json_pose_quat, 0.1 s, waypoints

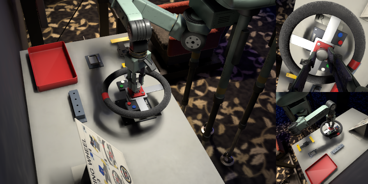R 568 189 1007, 0 0 -100, 93 38 0, 32. Base. Camera 883 1000 1844, -26 -65 -71, -94 33 4
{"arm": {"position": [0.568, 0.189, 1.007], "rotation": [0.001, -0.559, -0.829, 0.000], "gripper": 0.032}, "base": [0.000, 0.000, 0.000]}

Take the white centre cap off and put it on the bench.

{"arm": {"position": [0.569, 0.181, 1.022], "rotation": [-0.002, -0.595, -0.804, 0.001], "gripper": 0.000}}
